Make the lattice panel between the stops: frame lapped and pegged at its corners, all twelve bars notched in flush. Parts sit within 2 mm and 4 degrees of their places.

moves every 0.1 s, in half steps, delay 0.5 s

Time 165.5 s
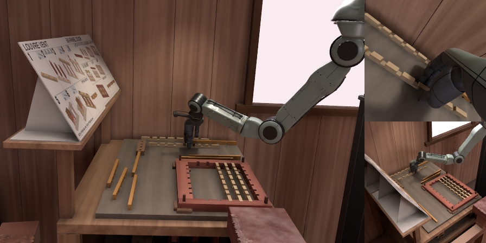C515 R516639667500600500495500600017t520538649i530574650m508574650r487549580e599599602

Rt500505498i499498499m500499499r500500499
Rt501510497i499496498m500497498r500500496
Rt501511497i499495498m500496498
R500494500t501510497r500500496
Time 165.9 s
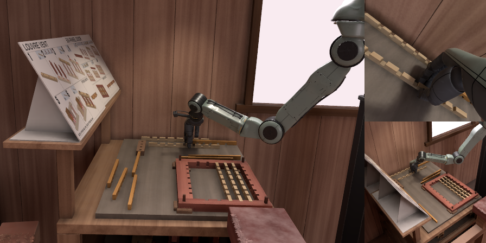C515 R516639667500600500495500600009t520542649i531569651m508569650r487549580e599599602

R501470497t501511497i499493498m499495498r500500497
R501442491500496500500r500500497
R505430466500486500500r500501497
R510432444500474500500
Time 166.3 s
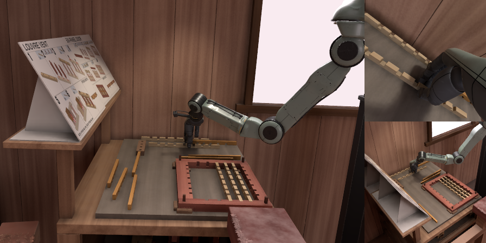C515 R516639667500600500496500600007t520543649i531569650m508569650r487549576e599599602

R515454427500468500500r500501497
R515478421500464500500
R516494418499464498500r500501497
R516500418497464499500
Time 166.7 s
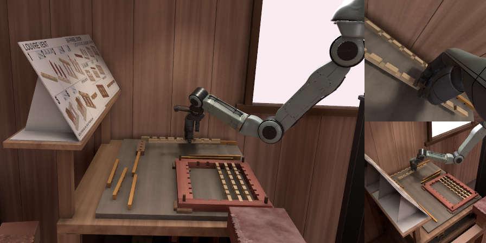C515 R517628664500600500491500600007t519543649i531568651m508569650r487549572e599599601

R516502418497462499500
R515502416498462501500
R515502416500462500500
R516502418499464498500
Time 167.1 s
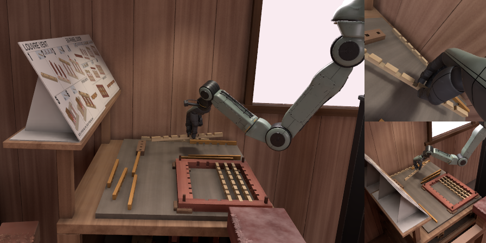C515 R520622649499600501468499595007t519543649i531568651m508569650r487550570e604603595

R516500418497464499500
R516502418498462501500
R516502418498462501500
R515500416497464499500
